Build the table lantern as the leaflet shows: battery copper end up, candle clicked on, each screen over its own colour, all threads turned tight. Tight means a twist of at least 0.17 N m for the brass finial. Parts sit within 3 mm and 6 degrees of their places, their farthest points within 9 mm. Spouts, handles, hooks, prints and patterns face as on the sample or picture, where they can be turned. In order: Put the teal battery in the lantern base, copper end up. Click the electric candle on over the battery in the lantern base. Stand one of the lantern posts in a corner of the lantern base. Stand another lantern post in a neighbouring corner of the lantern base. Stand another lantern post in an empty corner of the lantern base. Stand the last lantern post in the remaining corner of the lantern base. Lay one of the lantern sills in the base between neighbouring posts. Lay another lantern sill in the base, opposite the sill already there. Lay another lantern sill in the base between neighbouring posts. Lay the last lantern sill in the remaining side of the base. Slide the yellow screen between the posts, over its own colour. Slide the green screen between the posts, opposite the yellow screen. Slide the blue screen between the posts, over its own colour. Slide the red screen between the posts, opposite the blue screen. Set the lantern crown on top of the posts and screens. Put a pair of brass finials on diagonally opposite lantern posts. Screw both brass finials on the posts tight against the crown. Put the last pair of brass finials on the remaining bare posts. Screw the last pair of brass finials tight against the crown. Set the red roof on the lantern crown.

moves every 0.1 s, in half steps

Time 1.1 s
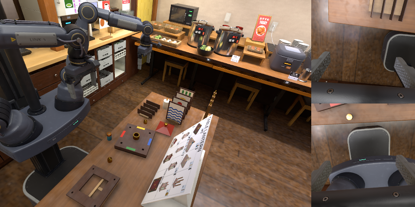C538 R433611401500600500459500409110e370545355 L492622506500600500459500409110e417550490

R496498499 L496498499
R496494499 L496492499
R498480499e500482500 L498480499e500482500
R498464499e500464500 L498462499e502464501
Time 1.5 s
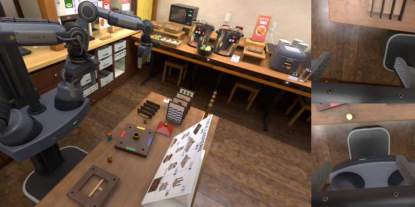C538 R434607401500600500459500409110e370544355 L492619506500600500459500409110e417549490

R496450499e500454500 L498450499e500454500
R496448499e500456500 L496446499e498456499
R496450499e500458500 L497448497e500458500
R498456499e500458500 L499456498e500458500
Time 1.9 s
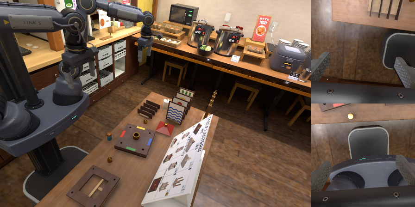C538 R433597401500600500459500409110e370535355 L492609506500600500459500409110e416540490

R499466498e500458500 L498466499e502458501
R496480499e500468500 L496480499e502468501
hold
hold
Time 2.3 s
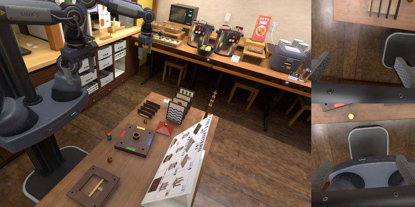C538 R433594401500600500459500409110e370528355 L492605506500600500459500409110e417533490

hold
hold
hold
B500503497
B502511490
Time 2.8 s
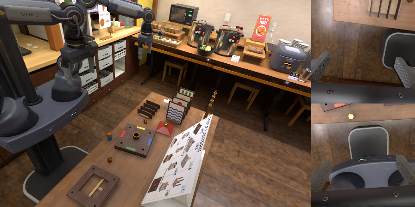C538 R433593401500600500459500409110e370528355 L492605506500600500459500409110e417533490

B504523480
R501500502 L501500504 B506535470
B507545461
B509552454
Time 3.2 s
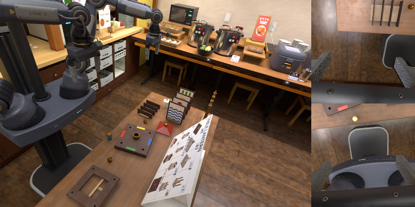C538 R439594406500600500452500412110e372528366 L507605506500600500452500413110e430533496

B511558448
B512562444
B513566440
B513565442
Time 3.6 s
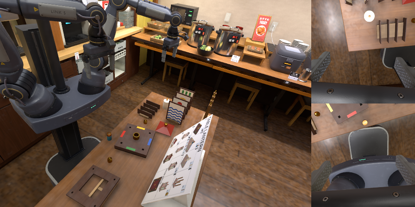C538 R451594415500600500438500421110e379528386 L534605502500600500438500422110e457533505

B513565443
B512561446
B510555451
B508546459
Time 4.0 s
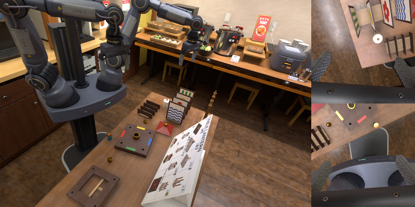C538 R466594422499600500426500432110e389528404 L561606495499600500426500432110e485533509

B507538466
B505528475
B503516485
hold
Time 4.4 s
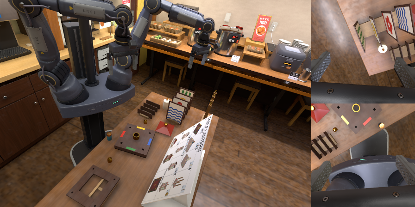C538 R472594424499600500421500438110e394528412 L573606489499600500421500438110e498533510

hold
hold
hold
hold
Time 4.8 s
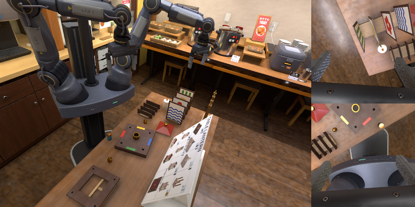C538 R471594423500600500421500438110e394528412 L573605488500600500421500438110e498533510

hold
hold
R490516497500500500460
R487538494500500500460
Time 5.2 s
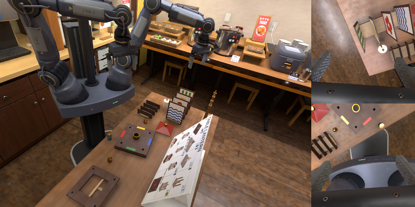C538 R471595423500600500421500438110e394528412 L573605489500600500421500438110e498533510

R481564488500502500460
R473582484
R468596480501502498460
R468602480501500498460
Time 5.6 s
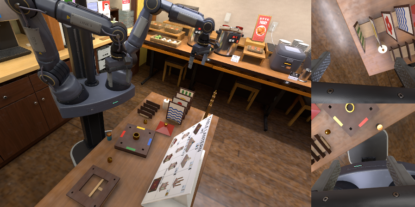C538 R467612420500600500421500439071e393529411 L573605489500600500421500438110e499533510

R468602480500500500500
R468602482500502500500
R468604482
R468606480
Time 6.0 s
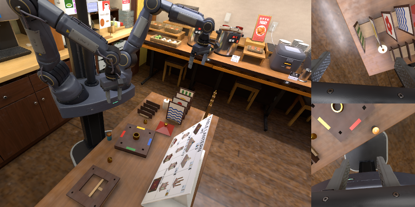C538 R461634416500600500420500440046e398530408 L573605489500600500421500438110e499533510

R470600481498502499500
R470600483
R470596483
R471590483501502498500
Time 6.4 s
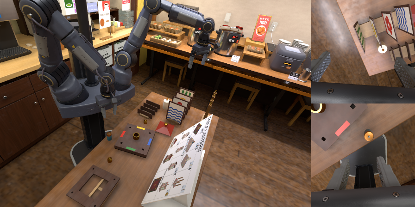C538 R455656412499600500420499441046e410534404 L573605489500600500421500438110e498533510

R479568488
R484546491
R491522495
hold
